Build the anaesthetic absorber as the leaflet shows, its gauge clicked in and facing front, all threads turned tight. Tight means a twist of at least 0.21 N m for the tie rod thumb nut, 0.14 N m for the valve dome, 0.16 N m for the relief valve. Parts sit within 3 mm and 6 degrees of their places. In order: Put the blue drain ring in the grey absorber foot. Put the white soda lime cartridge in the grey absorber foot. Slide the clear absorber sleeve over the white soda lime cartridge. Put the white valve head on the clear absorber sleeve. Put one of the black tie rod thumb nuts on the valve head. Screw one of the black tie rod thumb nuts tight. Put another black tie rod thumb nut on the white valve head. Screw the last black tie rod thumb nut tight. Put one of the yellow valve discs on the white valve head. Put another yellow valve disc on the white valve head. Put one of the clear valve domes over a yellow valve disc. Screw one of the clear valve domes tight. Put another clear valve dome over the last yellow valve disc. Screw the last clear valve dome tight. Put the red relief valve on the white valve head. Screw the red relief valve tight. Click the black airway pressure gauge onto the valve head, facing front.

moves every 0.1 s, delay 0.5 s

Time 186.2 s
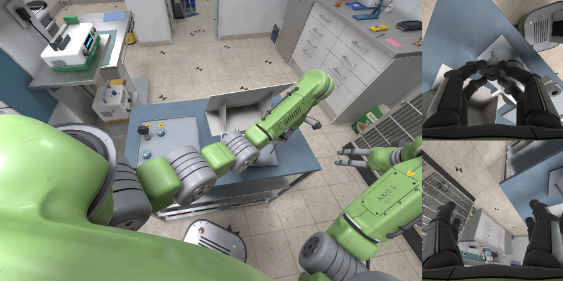C557 R625618303530590532410515542126t518426647i518574647m482574647r482426647e564610240 L576640349500600500441500419019t518518647i518482647m482482646r482518647e517602305 E523557

Lm500504500
L498499499500500500500t500497499i500505498m500503499r500496498
Lt500497498i500505497m500504498r500495497
Lt500496499i500506498m500504499r500495498
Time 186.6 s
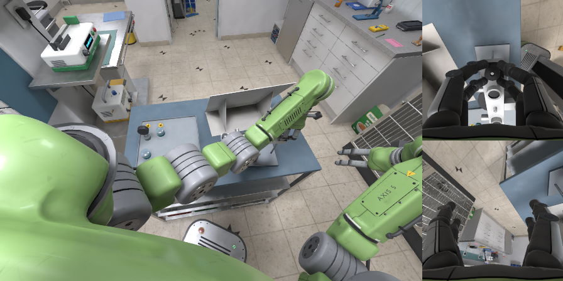C557 R625618303530590532410515542126t518426647i518574647m482574647r482426647e564610240 L576641349500600500496500400013t518514647i518485647m482484646r482515647e517602305 E523557

L498498499500504500500m500503499
L498498499500522500500
L498498499500542500500i500506498r500495499
L498499499500552500500m500502499
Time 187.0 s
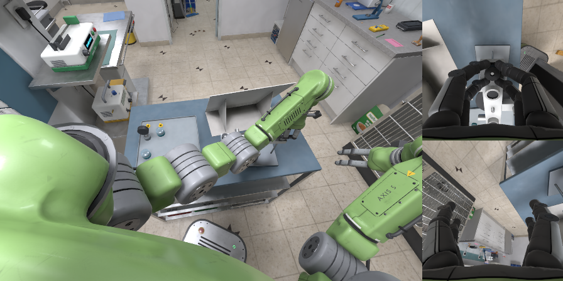C557 R625618303530590532410515542126t518426647i518574647m482574647r482426647e564610240 L576640349500600500499500400007t518511646i518488647m482488646r482511646e517602305 E523557

L498499499500554500500
L498498499500555500500i500503499m500501500r500498499
L498498499500555500500t500501500i500502500
L498499499500555500500m500500501r500499500
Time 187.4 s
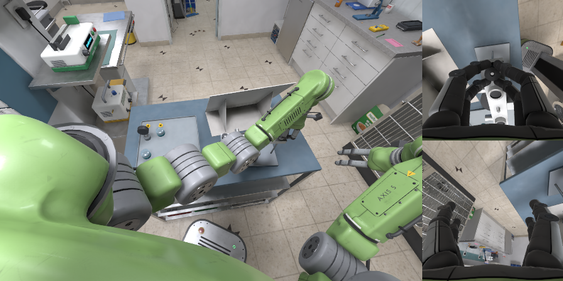C557 R625618303530590532410515542126t518426647i518574647m482574647r482426647e564610240 L576640349500600500479500402002t519508646i518490646m482491645r482510646e517602305 E523557

L498499499500554500500
L498499499500554500500i500501499r500499500
L498499499499555500500m500499500
L498499499500555500500
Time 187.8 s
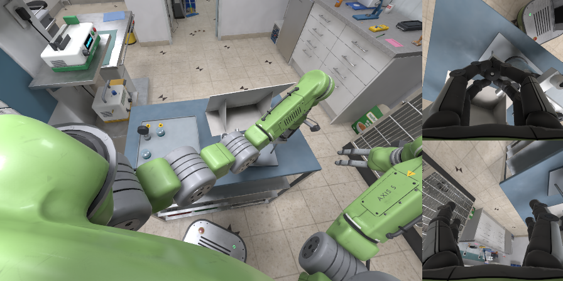C557 R625618303530590532410515542126t518426647i518574647m482574647r482426647e564610239 L576640349500600500416500446001t519508646i518491646m482491645r482509646e517602305 E523557

L498499498500555500500
L499499498500555500500
L498499499500555500500
L498499499500554500500i500501500
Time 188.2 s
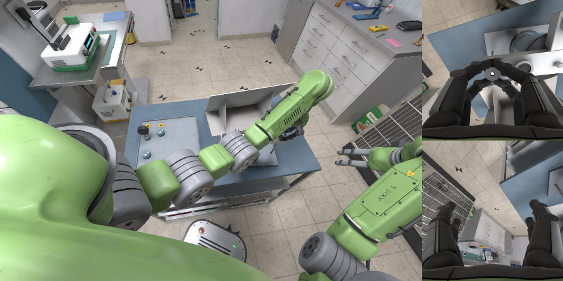C557 R625618303530590532410515542126t518426647i518574647m482574647r482426647e564610240 L576640349500600500402500522003t519509646i518490646m482491646r482510646e516601305 E523557

L498499499500554500500
L498499499500555500500t500501500
L498499499500555500500
L498499499500554500500
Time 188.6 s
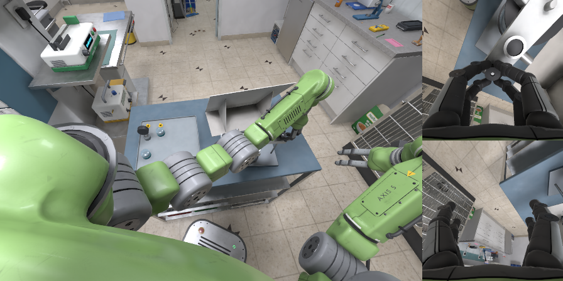C557 R625618303530590532410515542126t518426647i518574647m482574647r482426647e564610239 L576640349500600500447500585003t519509646i518490646m482491646r482510646e516599305 E523557

L498499499500554500500t500499500i500502499m500501500r500498499
L498499499500554500500t499498499i500505498m500503499r500495498
L498498499500555500500t499497499
L498498499500555499500
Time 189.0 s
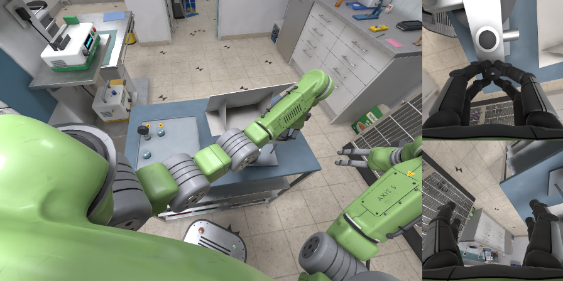C557 R625618303530590532410515542126t518426647i518574647m482574647r482426647e564610240 L576640349500600500524500597003t519509646i518490646m482490646r482510647e516597304 E523557

L499498499500555499500t499499500i500503499m500499500r500496499
L499498499500555500500r500497499
L499498499500555500500t499502501i500502499
L498499498500555500500t499503501r500497499
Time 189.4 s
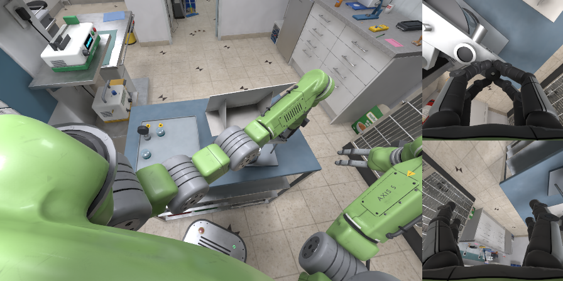C557 R625618303530590532410515542126t518426647i518574647m482574647r482426647e564610240 L576641349499600500585501552001t519508645i518491646m482492645r482510646e515594304 E523557

L498499498500552499500i500501500m500499501
L498499499500536499500t499502501
L499499499500518500500
L499499498500507500500
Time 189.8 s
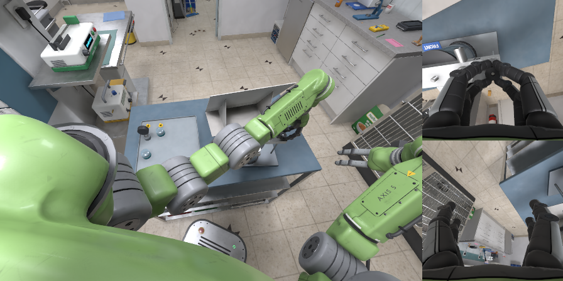C557 R625618303530590532410515542126t518426647i518574647m482574647r482426647e564610239 L577640349500600500597500476000t519506645i518491646m482491645r482510647e515590303 E523557

Lm500499500
L498499498500501500500
hold
hold
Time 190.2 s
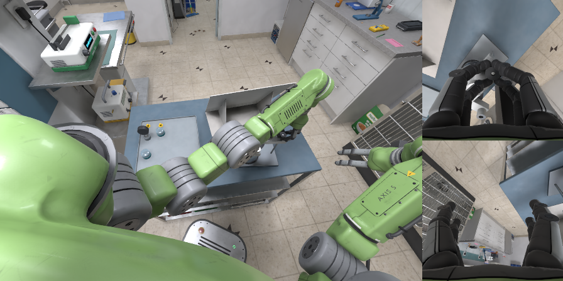C557 R625618303530590532410515542126t518426647i518574647m482574647r482426647e564610239 L576640349500600500566500425000t520505645i518489647m482492646r482511647e514587303 E523557

hold
L498500499i500502499r500499499
L498500498500500500500i500501500r500499500
L498500498500501500500i500499500m500499500r500501500
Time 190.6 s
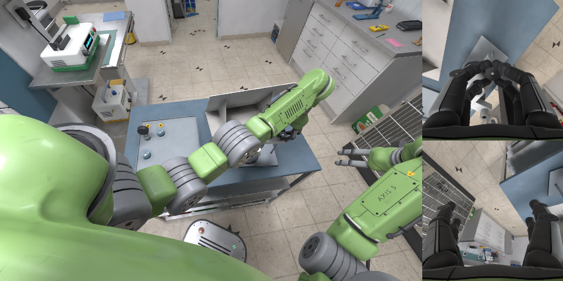C557 R625618303530590532410515542126t518426647i518574647m482574647r482426647e564610239 L576640349500600500562500422002t519507646i518490647m482490646r482511647e514587303 E523557

L498500499500498500500t500501500i500499500m500498500r500502500
L498500499500479500500t500503500i500498500m500497500
L497500499500459499500t500503500i500497500m500497500r500503500
L497500499500449499500t500507500i500494500m500494500r500506500
L498500499500448500500t500513500i500489500m500489501r500510500
L498499500500448500500t500518499i500488499m500487500r500512499
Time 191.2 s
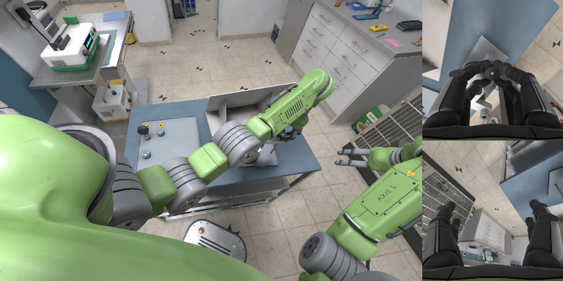C557 R625618303530590532410515542126t518426647i518574647m482574647r482426647e564610239 L576640349500600500562500421004t519508646i518489647m482489646r482511647e514587303 E523557

L499499499500448500500t500511500m500491500r500509500
L499499499500448500500t500504500i500495500
L499499498500452500500t500498500r500502500
L501499495500469500500t500498500
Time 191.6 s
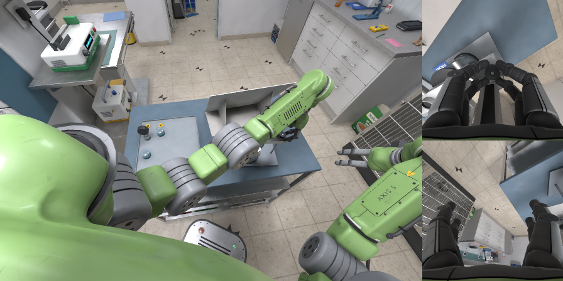C557 R625618303530590532410515542126t518426647i518574647m482574647r482426647e564610240 L576641349501600500591500459012t519513646i518485647m482486646r482515647e514590303 E523557

L503500492
L504499491
L503499492
L502499494
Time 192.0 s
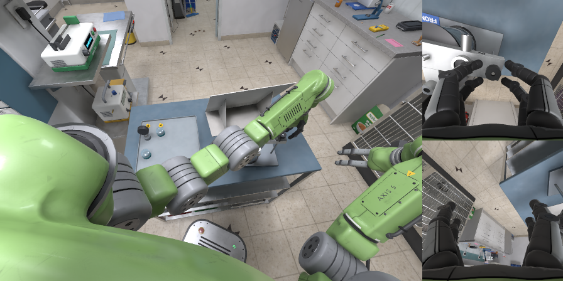C557 R625618303530590532410515542126t518426647i518574647m482574647r482426647e564610240 L576641348500600500595500533038t519528646i518474646m482474646r482526647e515593304 E523557

hold
hold
hold
hold
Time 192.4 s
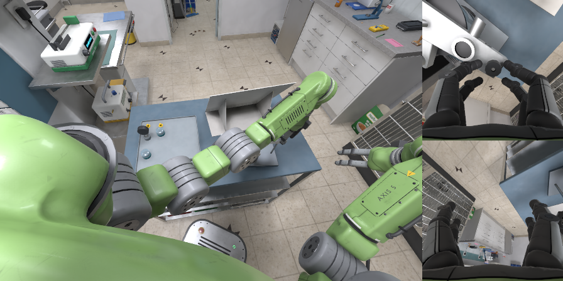C557 R625618303530590532410515542126t518426647i518574647m482574647r482426647e564610240 L578641346500600500582500557037t519526646i518474647m482474646r482526647e516594303 E523557

hold
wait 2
L499500499
hold
hold
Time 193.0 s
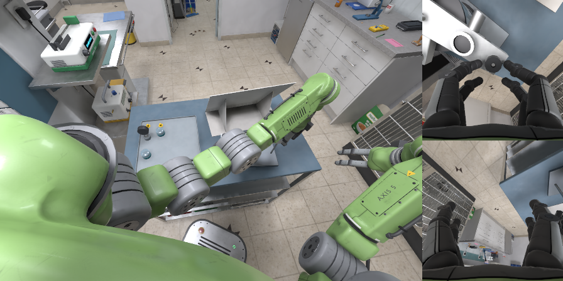C557 R625618303530590532410515542126t518426647i518574647m482574647r482426647e564610240 L579641345500600500582500557037t519526646i518474647m482474646r482526647e516594302 E523557

hold
Lt500496500i500506500m500505500r500495500
hold
Lt500496501i500506500r500495500
Lt500496501i500506500m500505500r500495500
Lt500496500i500506500m500505500r500495500
Lt500500499i500501499r500495500
Lm500505500r500495500
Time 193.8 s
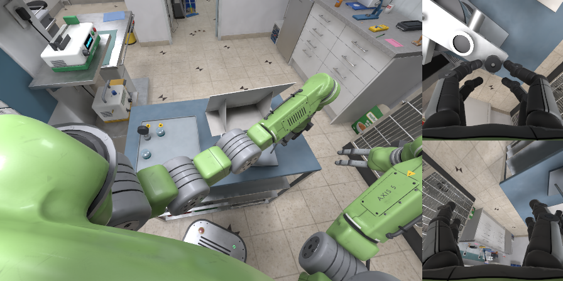C557 R625618303530590532410515542126t518426647i518574647m482574647r482426647e564610240 L579641345500600500582500557035t519525646i518474647m482474646r482525647e516594302 E523557

Lm500505500r500495500
Lr500495500
Lt500501500m500505500r500495500
Lm500505500r500495500
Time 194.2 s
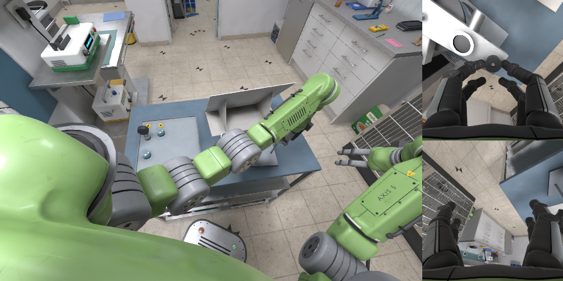C557 R625618303530590532410515542126t518426647i518574647m482574647r482426647e564610240 L579641345500600500582500557026t519521647i518480648m482481646r482519647e516594302 E523557

Lm500505500r500495500
Lm500505500r500495500
Li500501500m500505500r500495500
Lm500501500r500499499
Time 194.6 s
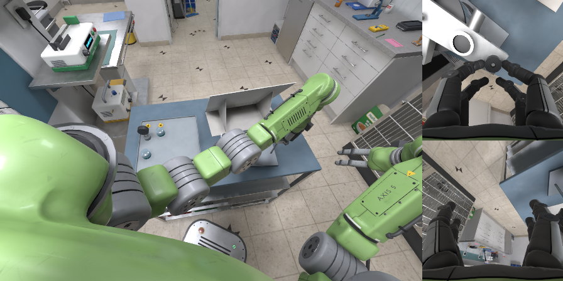C557 R625618303530590532410515542126t518426647i518574647m482574647r482426647e564610240 L579641345500600500582500557028t519522646i518479647m482486646r482513647e516594302 E523557

Lt500481493i500528488m500525485r500474484
Lt500464480i500549466m500545461r500455460
Lt500455468i500557446m500552440r500448440
Li500556447
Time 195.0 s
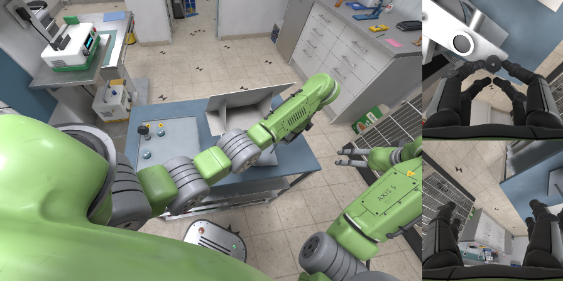C557 R625618303530590532410515542126t518426647i518574647m482574647r482426647e564610240 L579641345500600500582500557029t519523646i518479647m482491647r482508647e516594302 E523557

Lt499457469m500551442r500449442
Li500557448m500551443
hold
hold
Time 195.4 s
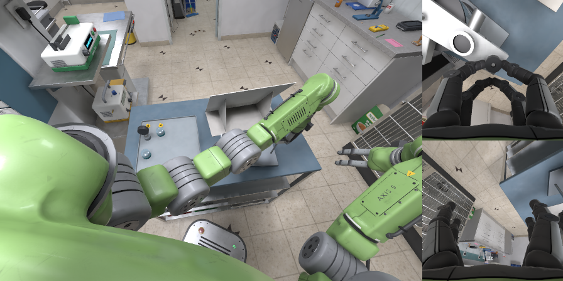C557 R625618303530590532410515542126t518426647i518574647m482574647r482426647e564610240 L579641345500600500582500557022t519520645i518482646m482495645r482504645e516594302 E523557

hold
hold
L497496499
hold
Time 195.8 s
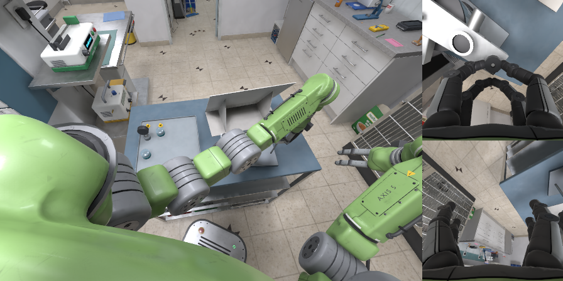C557 R625618303530590532410515542126t518426647i518574647m482574647r482426647e564610239 L579641345500600500582500557021t519519644i518482645m482495644r482503644e516594302 E523557

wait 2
L497496499501505500500
L496496498501510500500
L496496498501513499500
L496496498500514499500
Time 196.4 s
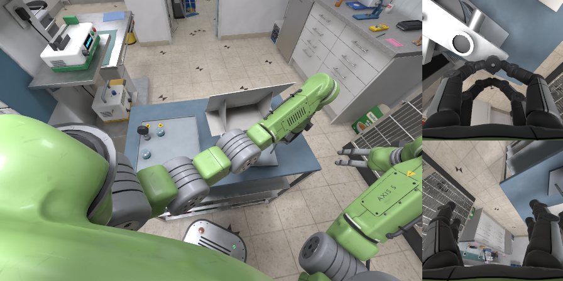C557 R624618303530590532410515542126t518426647i518574647m482574647r482426647e564610239 L579641345500600500582500557021t519519644i518482645m482495644r482503644e516594302 E523557

L496496498500514500500
L496497499501513500500
L497497499501508500500
L497496499501504500500
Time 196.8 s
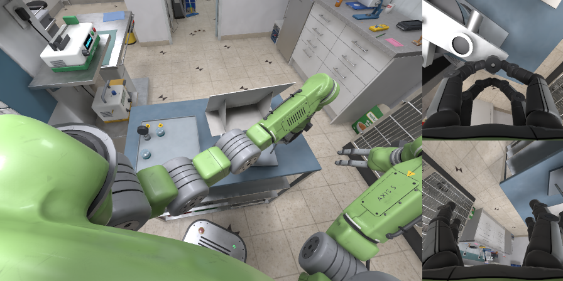C557 R624618303530590532410515542126t518426647i518574647m482574647r482426647e564610239 L578641344500600500586500552021t519519644i518482645m482495644r482503644e515594302 E523557

hold
hold
L497496499501505499500
L496496499501510499500
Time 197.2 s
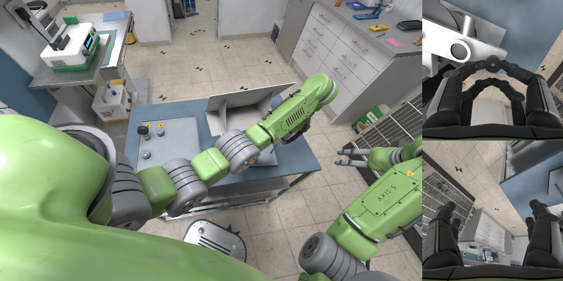C557 R624618303530590532410515542126t518426647i518574647m482574647r482426647e564610239 L578641344500600499594500535021t519519644i518482645m482495644r482503644e515594301 E523557

L496496499500512500500
L496496499500512500500
L497496499501508500500
hold
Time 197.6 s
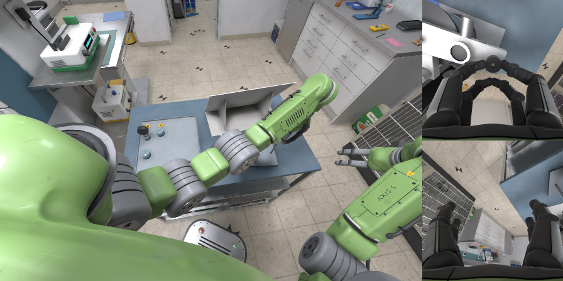C557 R624619303530590532410515542126t518426647i518574647m482574647r482426647e563610239 L577641344500600500594500533021t520519644i518482645m482495644r482503644e514594301 E523557

hold
L498499499500500500500
hold
hold
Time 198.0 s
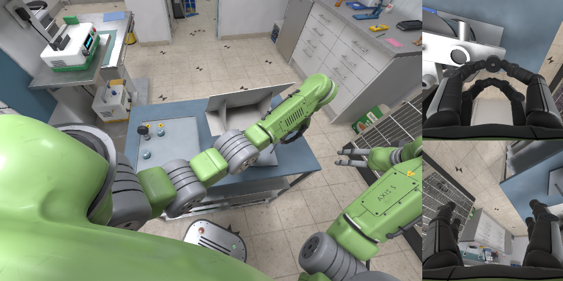C557 R624618303530590532410515542126t518426647i518574647m482574647r482426647e564610239 L577641344500600499598500520021t520519644i518482645m482495644r482503644e514594301 E523557

hold
L497498499t499471485i501542474m500539470r500462470
L498497499501502499500t500495499i500509498m500508497r500492497
L498496500501503499500t500501500i500499500m500499500r500501500
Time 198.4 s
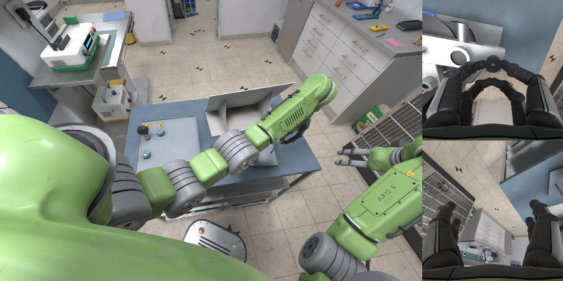C557 R624618303530590532410515542126t518426647i518574647m482574647r482426647e564610239 L577641344500600499598500519021t520519644i518482645m482495644r482503644e514594301 E523557

Lt500501500m500498500r500502500
Lt500501499i500499499m500498499r500502499
Lt500501499i500499499m500498499r500502499
Lt499508500i500494500m500490500r500511500
Lt499509501i500493500m500483501r500517501
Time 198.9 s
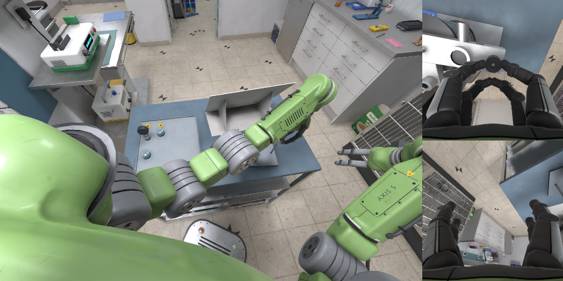C557 R624619303530590532410515542126t518426647i518574647m482574647r482426647e564610239 L577641344500600500598500519023t520520645i518481646m482494645r482504645e514594301 E523557

Lt499507502i500494501m500484502r500517502
Lt499501501i500499500
Lt499498501r500506501
Lt500497500i500501500
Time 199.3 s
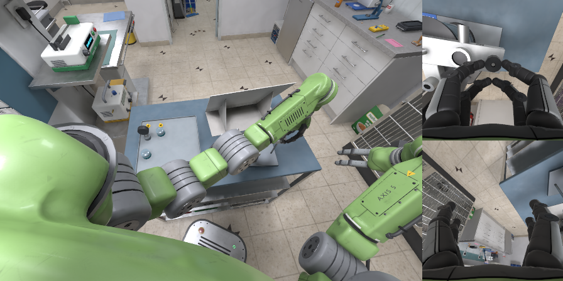C557 R625618303530590532410515542126t518426647i518574647m482574647r482426647e564610240 L577640344501600500599499517028t520522645i518478646m482491645r482507645e514594301 E523557

Lt500497500
hold
hold
hold
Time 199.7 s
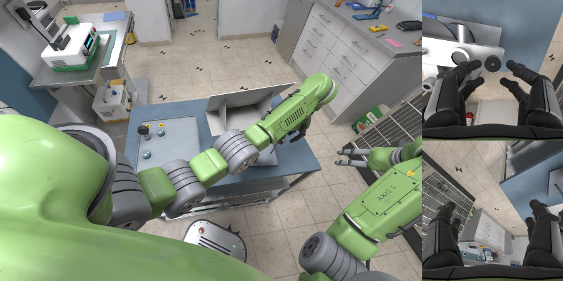C557 R625618303530590532410515542126t518426647i518574647m482574647r482426647e564610240 L577640344500600500599499516043t519531646i518472646m482475647r482524646e514594301 E523557

hold
hold
L498500499
hold
L498500499
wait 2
L498488499
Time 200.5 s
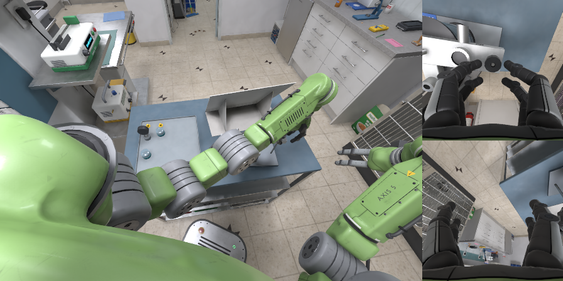C557 R625618303530590532410515542126t518426647i518574647m482574647r482426647e564610240 L577640344500600500599500516038t519527646i518473646m482474647r482526647e514594301 E523557

L495477500500499500500t500498500i500502500m500503500r500497500
L488466502500496500500t500492500i500508500m500505500r500495500
L479463504500493500500t500496500i500504500m500505500
L465466507500490500500t500496500i500504500m500505500r500495500
L452475510499487501500t500496500i500504500m500505500r500495500
L443487512499484501500t500488496i500517494m500517494r500483494
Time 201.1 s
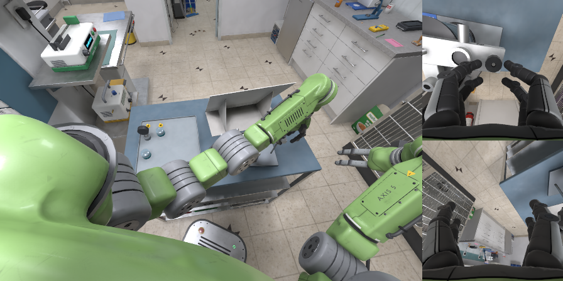C557 R625618303530590532410515542126t518426647i518574647m482574647r482426647e564610240 L577639344500600500599500516038t519527646i518473646m482474647r482526647e514593301 E523557

L439497514500482501500t500499500i500501500m500502500r500498500
L437506514500480501500t500494498i500510497m500511496r500490496
L438511513499478501500t500504502i500495503m500494503r500506503
Re501501501 L439515513499477501500m500495502e465507493
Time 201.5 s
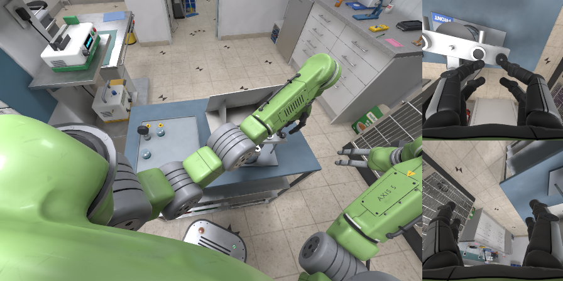C557 R625618303530590532410515542126t518426647i518574647m482574647r482426647e564610240 L569625346501600501597499525028t519522646i518478646m482479647r482522647e509587301 E523557

L440517513499477501500e468509492
Re501500502 L440519513500476501500i500497501e471517495
L440521513500475501500
L441521514500474501500
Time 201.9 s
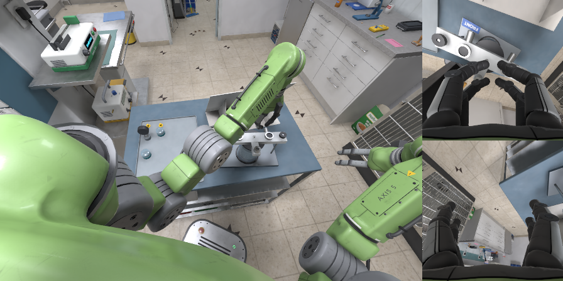C557 R625618303530590532410515542126t518426647i518574647m482574647r482426647e564610240 L545623352501600501587499549014t519515645i518486645m482488645r482513645e494588299 E523557

L442521514499474501500
L442521515499474501500
L442521516500474501500
L443521516501475501500e481511502
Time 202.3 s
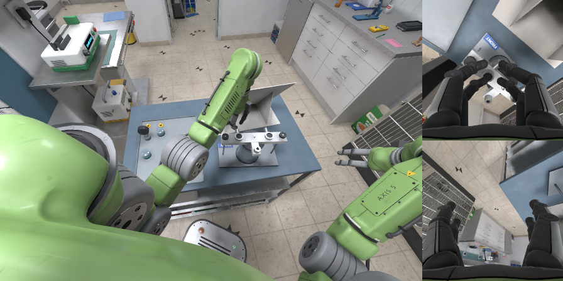C557 R625618303530590532410515542126t518426647i518574647m482574647r482426647e565610240 L521629357501600500567499575018t519517646i518483646m482483647r482517647e480593297 E523557

L444521517500475501500
L445520519500476501500
L445520521501477501500
L446520523501477500500
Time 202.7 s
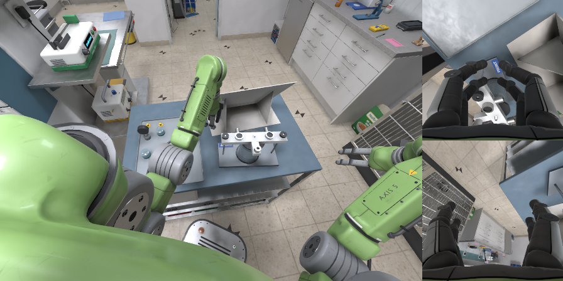C557 R625617303530590532410515542126t518426647i518574647m482574647r482426647e565609240 L497638364501600499534500594019t519518646i518483647m482483647r482517647e471601296 E523557

L448520525501478500500
L449520528501480501500
L451520531501482501500
L454520533501483501500
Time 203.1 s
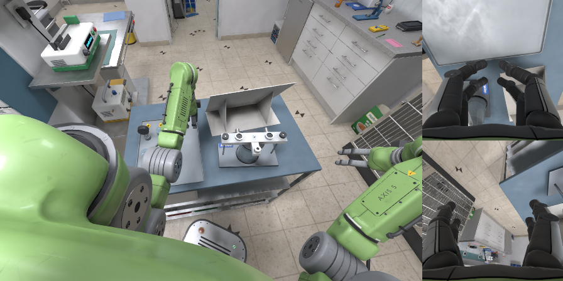C557 R625618303530590532410515542126t518426647i518574647m482574647r482426647e565610240 L473648371500600499498501600019t519518646i518483647m482483647r482517647e463607299 E523557

L459519533501485501500
L466519528501489501500
L473518522501492500500
L482516515501495500500
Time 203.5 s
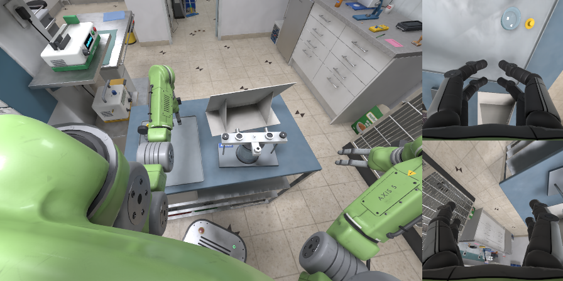C557 R625618303530590532410515542126t518426647i518574647m482574647r482426647e565610240 L451656382501600499467501594019t519518646i518483647m482483647r482517647e455611307 E523557

L490513508
L497507503502500501500
hold
L501498500
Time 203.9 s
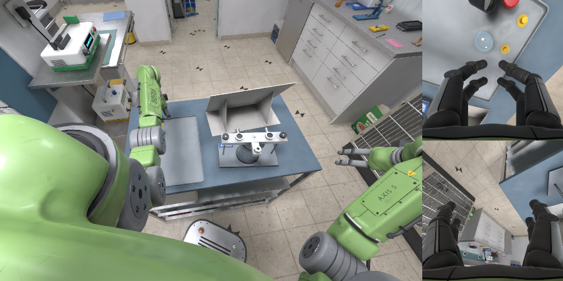C557 R625618303530590532410515542126t518426647i518574647m482574647r482426647e565610239 L434665395500600499448501585019t519518646i518483647m482483647r482517647e448609320 E523557

hold
hold
hold
hold
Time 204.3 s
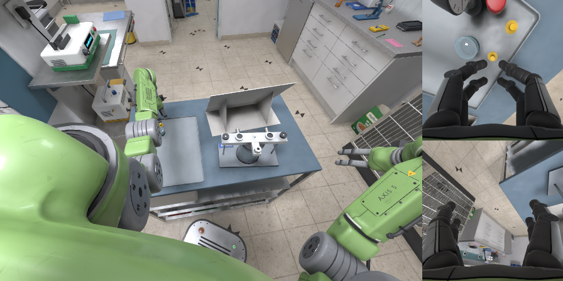C557 R625618303530590532410515542126t518426647i518574647m482574647r482426647e565610239 L428671400501600499444501583019t519518646i518483647m482483647r482517647e445608324 E523557

L501499498
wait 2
L500501499
L500504499500499500500
L501505499500498500500
